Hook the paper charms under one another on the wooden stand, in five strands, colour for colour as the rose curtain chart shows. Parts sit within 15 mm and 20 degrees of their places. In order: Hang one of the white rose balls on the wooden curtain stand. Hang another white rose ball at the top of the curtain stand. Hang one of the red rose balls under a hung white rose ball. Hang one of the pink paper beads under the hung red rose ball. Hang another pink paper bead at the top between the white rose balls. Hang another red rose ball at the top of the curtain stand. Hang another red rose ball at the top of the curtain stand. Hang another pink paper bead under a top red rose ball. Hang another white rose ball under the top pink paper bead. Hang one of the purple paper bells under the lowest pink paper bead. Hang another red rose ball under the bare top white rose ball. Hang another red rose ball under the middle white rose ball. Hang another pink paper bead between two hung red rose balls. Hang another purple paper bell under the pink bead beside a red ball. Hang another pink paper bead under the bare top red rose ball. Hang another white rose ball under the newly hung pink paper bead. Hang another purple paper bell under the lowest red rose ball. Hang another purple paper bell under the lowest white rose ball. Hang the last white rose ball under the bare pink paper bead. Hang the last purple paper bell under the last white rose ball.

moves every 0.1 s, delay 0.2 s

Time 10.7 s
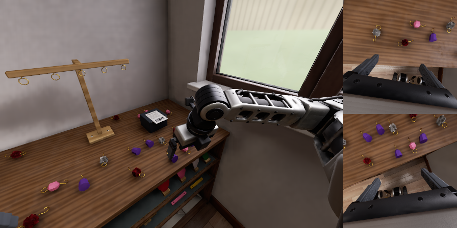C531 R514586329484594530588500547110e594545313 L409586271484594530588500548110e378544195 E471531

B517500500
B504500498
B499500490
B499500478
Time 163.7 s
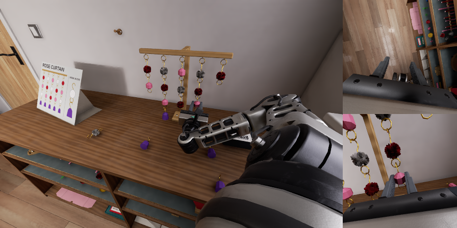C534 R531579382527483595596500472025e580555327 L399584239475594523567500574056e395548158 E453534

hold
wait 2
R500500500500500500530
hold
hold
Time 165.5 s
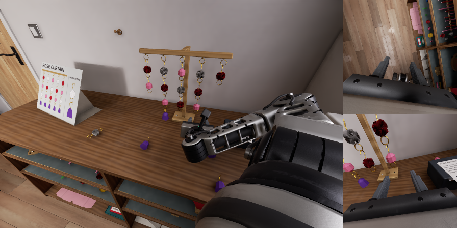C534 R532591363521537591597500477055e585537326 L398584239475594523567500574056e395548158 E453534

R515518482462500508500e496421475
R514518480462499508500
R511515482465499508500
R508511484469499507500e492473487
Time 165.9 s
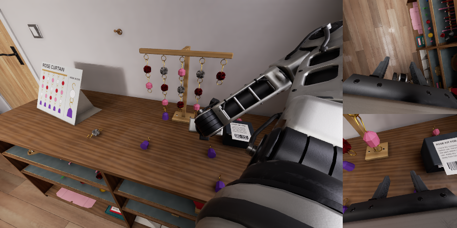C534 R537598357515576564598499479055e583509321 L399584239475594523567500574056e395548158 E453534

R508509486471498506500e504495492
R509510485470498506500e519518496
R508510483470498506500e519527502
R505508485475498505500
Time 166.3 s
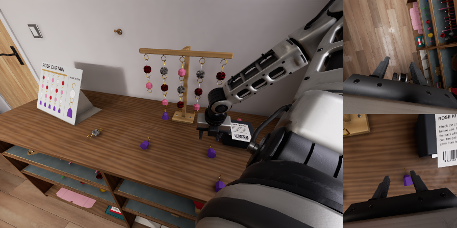C534 R542604350505598521598499481055e582497314 L399584239475594523567500574056e395548158 E453534

R503505489483498503500
R502502494491499501500
hold
R500500500500500500500
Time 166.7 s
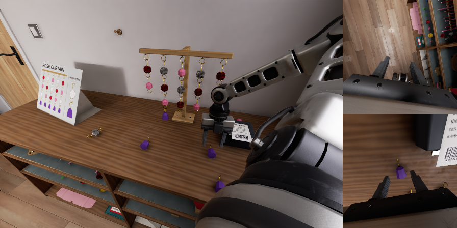C534 R544607344497599484599500484055e588508316 L399584239475594523567500574056e395548158 E453534

hold
hold
R500511498500499500500
R499522497
R499525497500499500500
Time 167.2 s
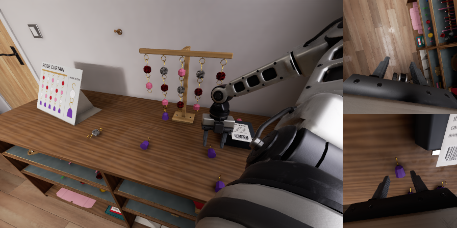C534 R544608344497598483599500484055e587509317 L399584239475594523567500574056e395548158 E453534

R499522498
R500513499
hold
hold
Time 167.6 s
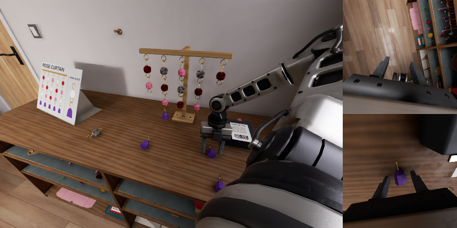C534 R544618343497598482599500485055e587515320 L399584239475594523567500574056e395548158 E453534

hold
hold
R500500500500499500471
hold
hold
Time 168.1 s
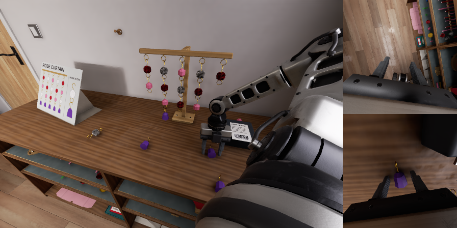C534 R544618343498598483599500486044e587515320 L399584239475594523567500574056e395548158 E453534

hold
R500493500
R500482500
R498476504506501499500
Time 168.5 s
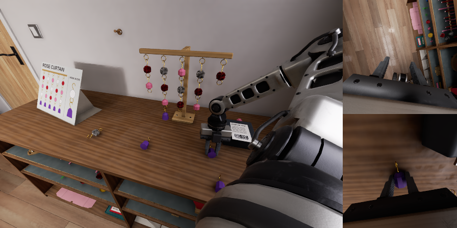C534 R544617343498598483599500486029e587514319 L399584239475594523567500574056e395548158 E453534

R494476511516502498500
R492483517522502496500e490474493
R492493519525502495500e484479502
R491499519526502496500
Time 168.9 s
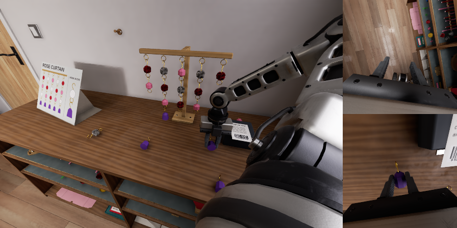C534 R542607347501600503599499484029e585504316 L399584239475594523567500574056e395548158 E453534

R490500519527502496500
R490500520528503495500
R489498523530503494500
R488496525533502494500
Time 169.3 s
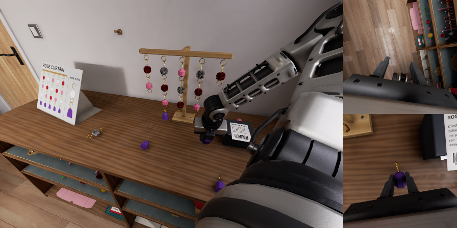C534 R538607354508592538598499481029e582504318 L399585239475594523567500574056e395548158 E453534

R487495525535502493500
R487494524535503493500
R490494522534504492500
R492495518531504491500
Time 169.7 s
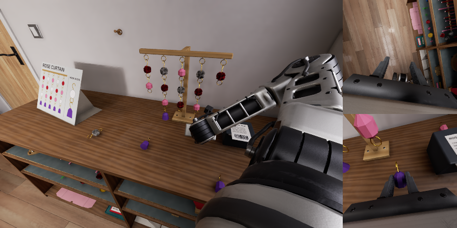C534 R533606365518562576597500478029e584529326 L399585239475594523567500574056e395548158 E453534

R493496513525503493500
R494497508518501495500
R496498505510500496500
R498499502504500498500
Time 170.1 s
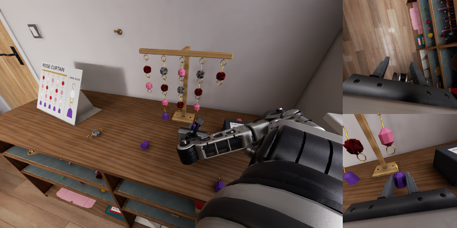C534 R529603372527524593596501472029e582563322 L399585239475594523567500574056e395548158 E453534

hold
hold
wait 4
R502501507
R504501515
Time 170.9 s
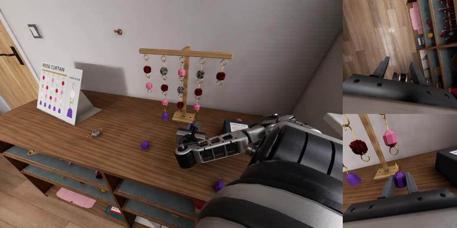C534 R528603373527517595596500472029e581567321 L399585239475594523567500574056e395548158 E453534

R506500520
R506498521
R505494517
R503490512
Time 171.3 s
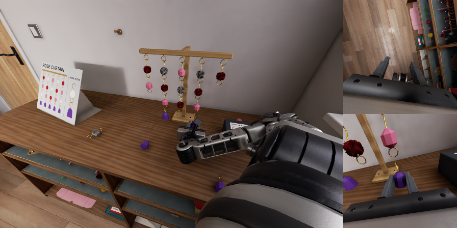C534 R530603379527517595596500472029e581564322 L399585239475594523567500574056e395548158 E453534

R501487506
R500488500
R499493496
R498499493
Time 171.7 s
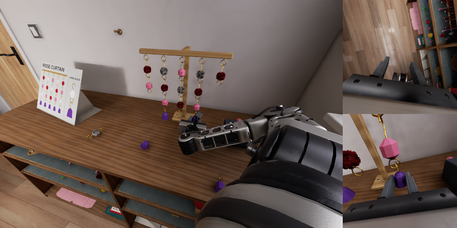C534 R531599384527517595596500472029e582560324 L399585239475594523567500574056e395548158 E453534

R498502492
R498504492
R498506495
R499506497
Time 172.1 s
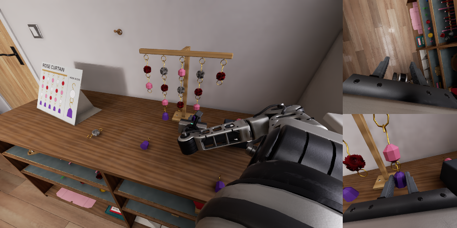C534 R531598381527518595596500472029e582561323 L399585239475594523567500574056e395548158 E453534

R500504499
hold
hold
hold
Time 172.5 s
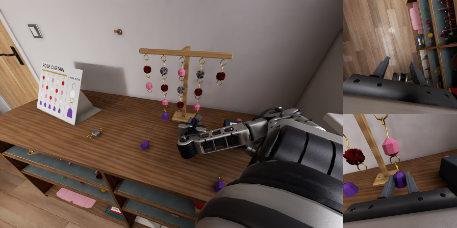C534 R530600380527517595596500472029e582562323 L399585239475594523567500574056e395548158 E453534

hold
R500500500500500500527
hold
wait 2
R498499493
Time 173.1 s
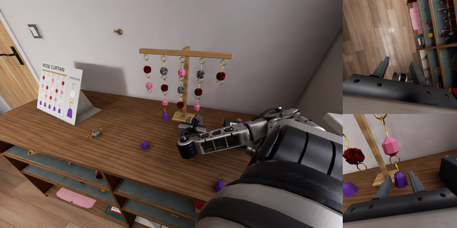C534 R530600380527517595596500472056e582562323 L399585239475594523567500574056e395548158 E453534

R494496480
R497491472498500501500
R508485471496501501500
R519483480494501502500
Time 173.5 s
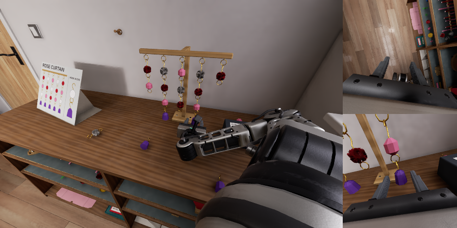C534 R529600376527518595596500472056e581564322 L399585239475594523567500574056e395548158 E453534

R525485495493501502500
R527486504493501502500
R526486507492500502500e486409510
R528485507491500502500
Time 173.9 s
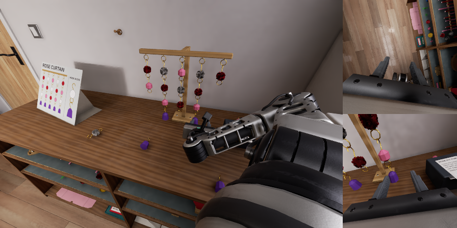C534 R537592368527527592596500472056e585538326 L398585239475594523567500574056e395548158 E453534

R533484508490501503500
R538483509490502503500
R541488511487502504500
R545495515482502505500
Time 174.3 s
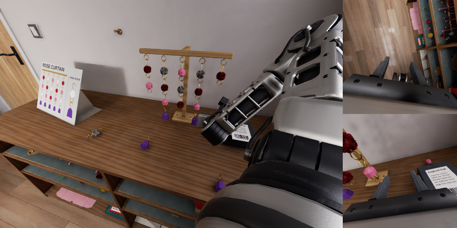C534 R551586371526541588596500472056e577500321 L399584239475594523567500574056e395548158 E453534

R547500519479502506500
R544509521477501507500
R540517522476500508500
R535523522476500509500
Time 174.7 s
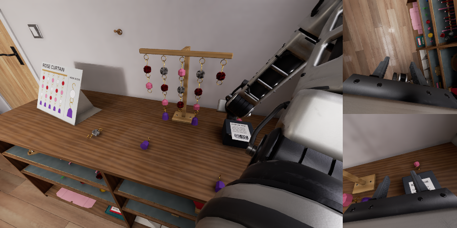C534 R569584377525561575595500469056e574486309 L399584239475594523567500574056e395548158 E453534

R529527523477500509500
R525529522477500508500e465536547
R522529520479500507500
R521527517481500506500
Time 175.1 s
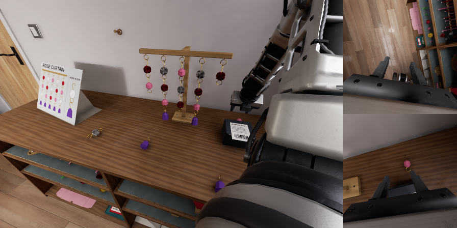C534 R587595389514588545595501468056e557493326 L399584239475594523567500574056e395548158 E453534

R516521514485500505500
R511515510489500503500
R506507505494500502500
hold
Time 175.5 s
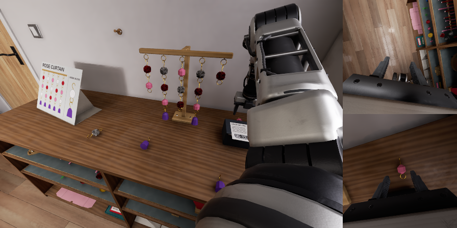C534 R594605396506598519595500468056e558513336 L399584239475594523567500574056e395548158 E453534

R500500500
hold
R500500501
hold
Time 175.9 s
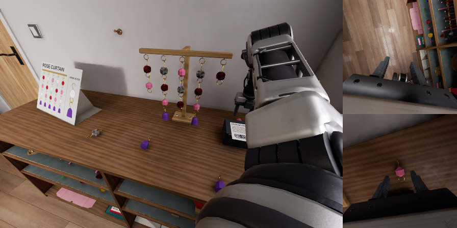C534 R596606397505599516595500468056e559515337 L399584239475594523567500574056e395548158 E453534

hold
R500512501500501500500
R500524503e508517502
R501527503500501500500e512518500
R501522503e512517500
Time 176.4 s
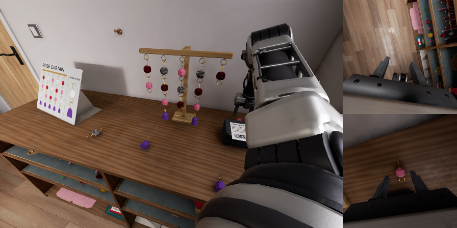C534 R596610397505599516594500467056e560518337 L399584239475594523567500574056e395548158 E453534

R500512501
R500504500
hold
hold
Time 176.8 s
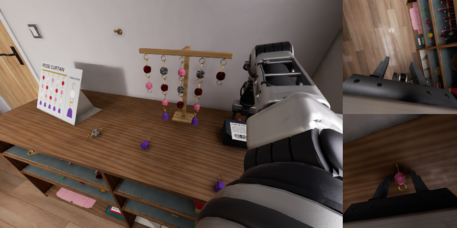C534 R596618398506599516594500467056e563523337 L399584239475594523567500574056e395548158 E453534

hold
R500500500500501500466
hold
hold
hold
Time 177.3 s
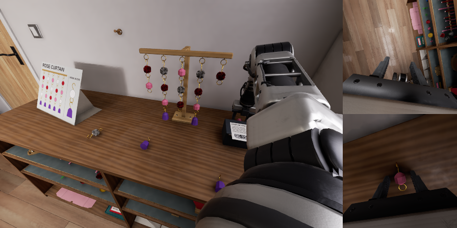C534 R596618398506599516594500466028e563523337 L399584239475594523567500574056e395548158 E453534

R500492500
R500479500e502483495
R499466493501499500500
R499457481501497499500
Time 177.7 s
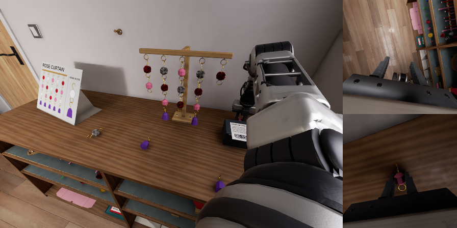C534 R596615398506598516594500466026e563520336 L399584239475594523567500574056e395548158 E453534

R499452470501496499500
R500452461501496499500
R500454457501496499500
R498455456501495499500
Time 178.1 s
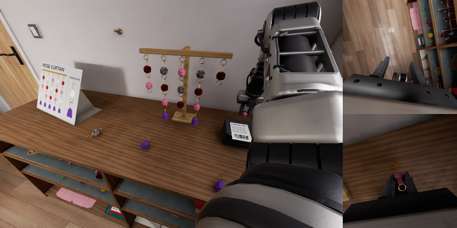C534 R595596388506598519595500470026e562496326 L399584239475594523567500574056e395548158 E453534

R496463463501495500500
R495478475500496500500
R494488485500497500500e504487480
R493491487499497500500e522490471
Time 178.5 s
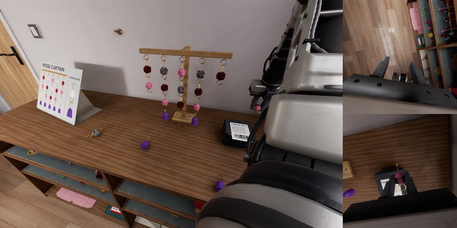C534 R594578372505597523597500476026e560480311 L399584239475594523567500574056e395548158 E453534

R492490487500497500500e539496462
R493490488501497500500e546503458
R494490489501497500500e545510460
R492490488501497500500e543517462
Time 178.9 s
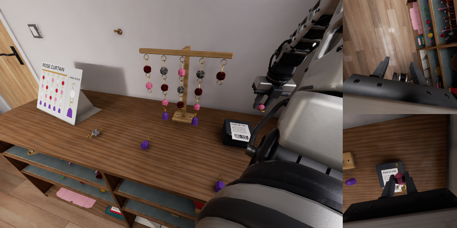C534 R591574365504597523598501481026e574477295 L399584239475594523567500574056e395548158 E453534

R482490483501494499500e544526460
R474489479501491499500e542533461
R469490478501490499500e535535469
R458496478501488500500e528535482
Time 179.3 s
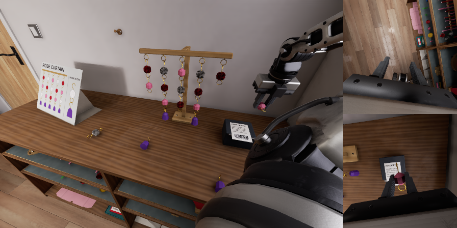C534 R584570358502597525599500489026e593488278 L399584239475594523567500574056e395548158 E453534

R446502479502486500500e524536496
R440507482502485500500e521539513
R438511484501484501500e513534527
R438512485501484501500e502520536
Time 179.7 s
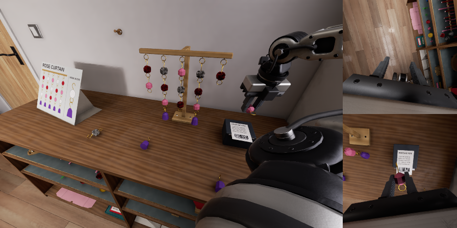C534 R568568350499596528600500505026e602500273 L398584239475594523567500574056e395548158 E453534

R438512485501484501500e494510542
R438512485501484501500e488510550
R439512485501484501500e483517556
R440512485501485501500e476528562
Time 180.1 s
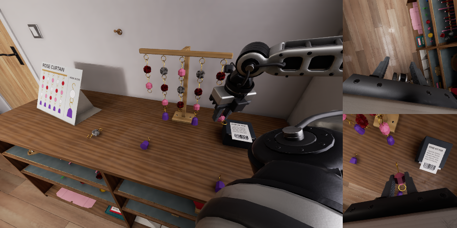C534 R537574342491595529595499532026e603511294 L399584239475594523567500574056e395548158 E453534

R441512485501485501500
R444511486501486501500
R448510487501487502500
R449510487501487502500e447561540
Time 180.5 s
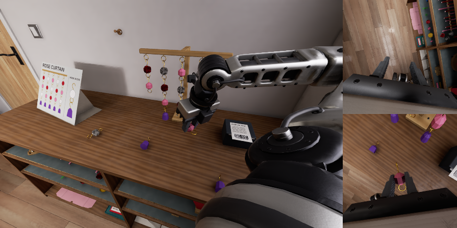C534 R513578336484595528586499551026e594522316 L399584239475594523567500574056e395548158 E453534

R447510486501487501500e439554532
R451509487501488500500
R464507490500491500500
R479504494500494501500
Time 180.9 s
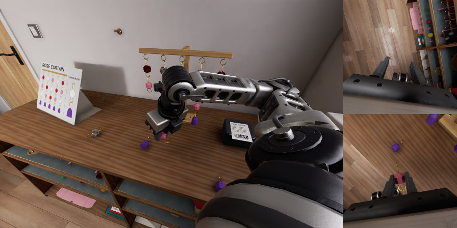C534 R487583330477594525573500569026e564553336 L399584239475594523567500574056e395548158 E453534

hold
R499500499
hold
hold
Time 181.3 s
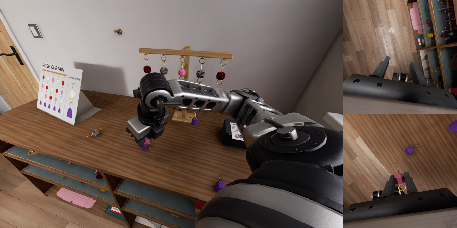C534 R480584328475594523568500574026e558556338 L399584239475594523567500574056e395548158 E453534

B500500503
B500500514
B500500529
R499500500 B500500543
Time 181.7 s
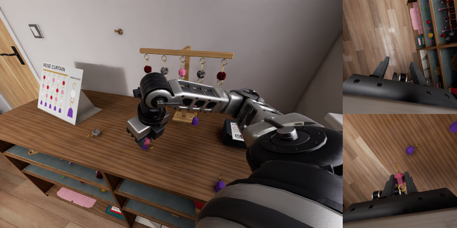C534 R480584328475594523568500574026e558556337 L398584239475594523567500574056e394548158 E453534

R498500500 L500500499 B500500555
L500500499 B500500563
B500500567
R500500499 B500500568
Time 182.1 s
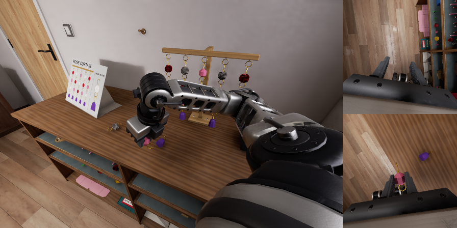C534 R479584328475594523568500574026e558556338 L399584239475594523567500574056e395548158 E453534

B500500564
B500500556
B500500545
B500500531
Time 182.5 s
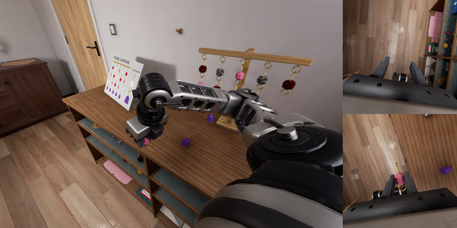C534 R479584327475594523568500574026e557556338 L399584239475594524567500574056e395548158 E453534

R501500501 B500500516
R502500501 L500500501 B504500504
B516500499
B531500499
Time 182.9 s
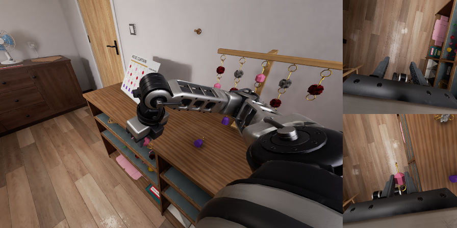C534 R479584328475594523568500574026e558556338 L399584239475594524567500574056e395548158 E453534

B544500500
B553500500
B556500501
B555500501
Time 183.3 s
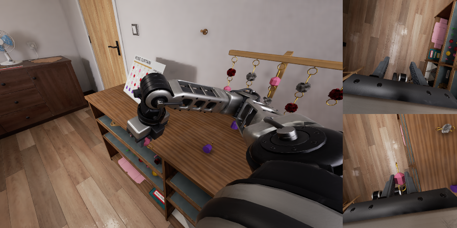C534 R480584328475594523568500574026e558556338 L398584239474594523567500574056e394548158 E453534

B549500500
B539500500
B526500500
B511500500
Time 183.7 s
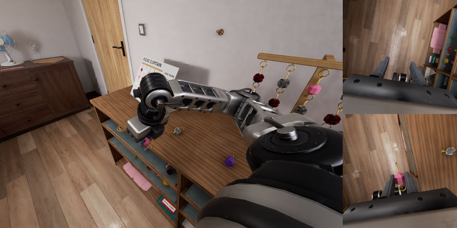C534 R480585328475594523568500574026e560556336 L399584239475594523567500574056e397548156 E453534

B501500496
B498500489
B499500481
B500500473
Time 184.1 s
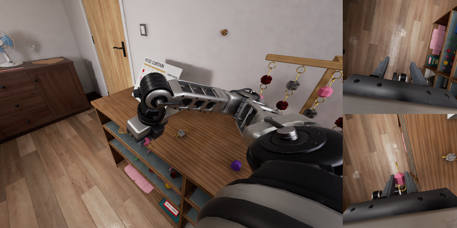C534 R480584328475594523568500574026e558556338 L398584239475594523567500574056e394548158 E453534

L500500501 B501500465
B501500458
B500500451
R501500500 B500500444
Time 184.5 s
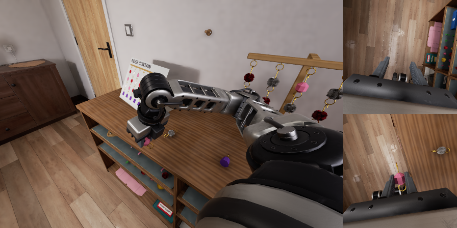C534 R480584328475594523568500574026e556556338 L398584239475594523567500574056e396548156 E453534

B500500439
L501500501 B500500434
B500500430
B500500426
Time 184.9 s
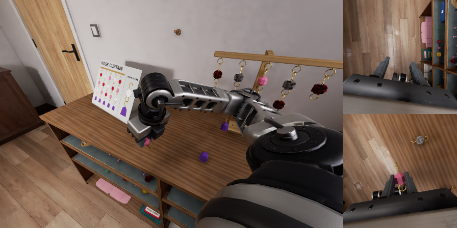C534 R480584328475594523568500574026e559556337 L399584239475594523567500574056e394548158 E453534

B500500423
B500500421
B500500420
B500500419
